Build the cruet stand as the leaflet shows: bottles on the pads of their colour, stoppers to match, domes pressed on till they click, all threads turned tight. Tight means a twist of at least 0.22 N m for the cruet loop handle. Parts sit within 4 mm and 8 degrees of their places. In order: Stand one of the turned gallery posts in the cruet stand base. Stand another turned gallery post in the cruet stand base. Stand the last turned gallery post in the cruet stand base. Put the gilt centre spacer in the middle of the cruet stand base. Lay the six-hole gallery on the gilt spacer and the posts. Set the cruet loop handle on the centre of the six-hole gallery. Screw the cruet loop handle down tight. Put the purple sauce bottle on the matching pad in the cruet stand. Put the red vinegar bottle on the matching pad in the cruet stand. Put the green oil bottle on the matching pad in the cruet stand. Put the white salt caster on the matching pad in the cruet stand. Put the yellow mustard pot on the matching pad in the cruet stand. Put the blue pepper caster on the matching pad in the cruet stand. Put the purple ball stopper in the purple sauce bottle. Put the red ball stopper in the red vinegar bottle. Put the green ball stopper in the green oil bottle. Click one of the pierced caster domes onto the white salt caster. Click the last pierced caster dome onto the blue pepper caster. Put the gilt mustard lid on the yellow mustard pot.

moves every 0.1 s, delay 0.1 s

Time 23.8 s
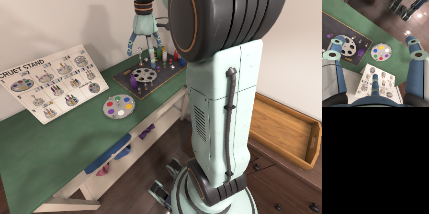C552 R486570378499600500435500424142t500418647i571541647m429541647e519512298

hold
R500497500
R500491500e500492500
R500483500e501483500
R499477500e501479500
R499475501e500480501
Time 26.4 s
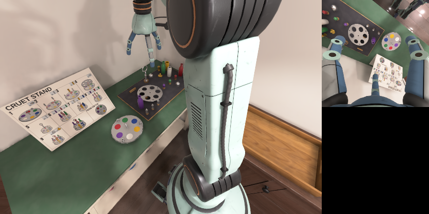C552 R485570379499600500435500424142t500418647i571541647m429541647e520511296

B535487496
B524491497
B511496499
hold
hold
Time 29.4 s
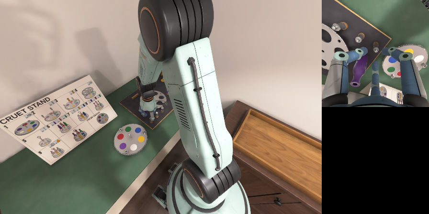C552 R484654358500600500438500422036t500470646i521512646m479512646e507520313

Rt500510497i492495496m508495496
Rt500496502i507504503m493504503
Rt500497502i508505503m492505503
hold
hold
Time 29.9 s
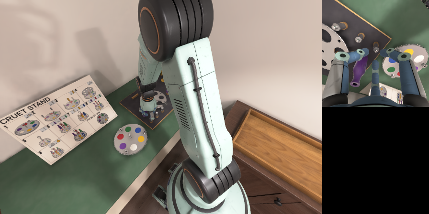C552 R484654358500600500438500422032t500474646i520511645m480511645e507520313

hold
hold
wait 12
R501509499t500504500i496498500m504498500
R503518499500499500500
R502521499t500504500i496498500m504498500
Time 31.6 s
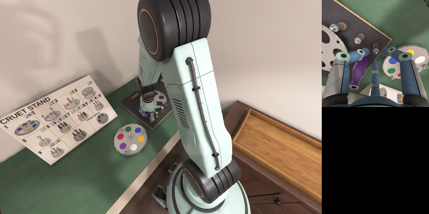C552 R485657358500600500438500422032t500475646i521512646m479512646e506521314

R501518499t500504500i496498500m504498500
R501511499t500504500i496498500m504498500
Rt500504500i496497500m504497500
R500500500t500504500i496497500m504497500
Rt500504500i496497500m504497500
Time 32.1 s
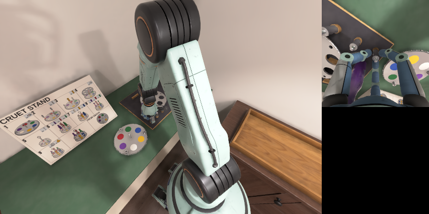C552 R485663357500600500438500421019t500482646i515509646m485509646e504525319

Rt500504500i496498500m504498500
Rt500504500i496498500m504498500
Rt500504500i499500500m502499500
Rt500504500m500500499
Rt500503498i494497497m506497497
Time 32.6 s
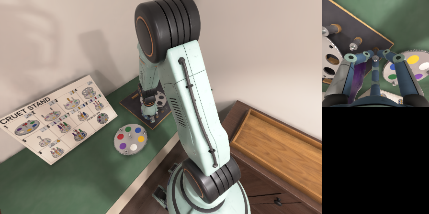C552 R485663357500600500438500421011t500487647i512507647m488507647e504525319

R500499500t500507495i486492492m513492492
R500490500t500512493i480488488m520489488
R497481499t500513493i481489488m519489488
R485477495m519490488
R469477490m518491489
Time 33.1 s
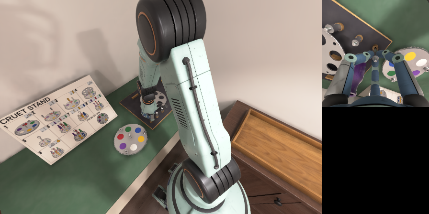C552 R484657357500600500438500421007t500488646i510505646m490505646e505523316

R455483486
R447489484
R443494482
R445497482
R447500483
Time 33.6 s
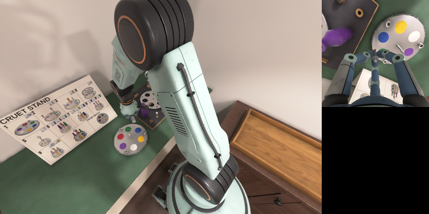C552 R457650348501600500438501421007t500488646i510505646m490505646e499522308

R454504485
R467509490
R481513495
R492510498
R498505499
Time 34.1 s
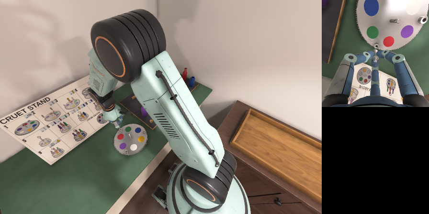C552 R439654342501600500439500421007t500488646i510506646m490505646e488528308

hold
R500500500
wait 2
R501507499499500501500
R502514497498500501500
R502514498t500513493m519492489
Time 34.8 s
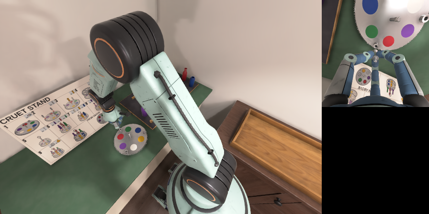C552 R439656342499600499438499421007t500488646i510506646m490505646e486529309

R501511499499500501500
R500509500
R500508500
R500505500
hold
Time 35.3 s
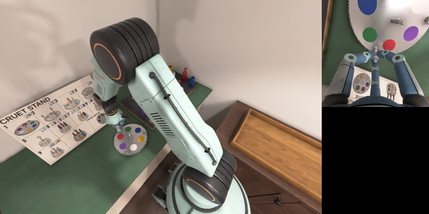C552 R439662341498600497438497421007t500488645i510506646m490505646e484532311

hold
Rt500507497i490494495m510496495
Rt500499500i499500500m501500500
Rt500498500i502501500m498501500
Rt500496500i503502500m497502500
Rt500490500i510506500m490506500
Rt500486501i513508500m487508500
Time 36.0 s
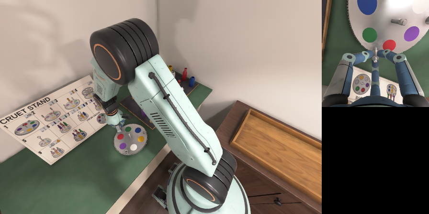C552 R439663341498600497438497421014t500484646i513507647m487507646e484532311

Rt500491501i509505500m491506500
Ri504502500m496503500
hold
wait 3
R500495500
R500486500
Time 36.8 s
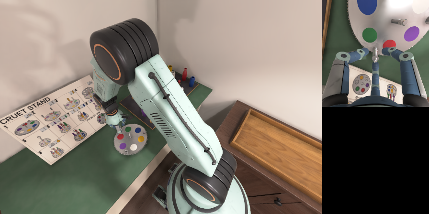C552 R439663341498600497438497421037t500473647i523513647m477513646e484532311

R501479500
R503475500
R514476501500498499500
R531481502501496499500
R547487504501495500500
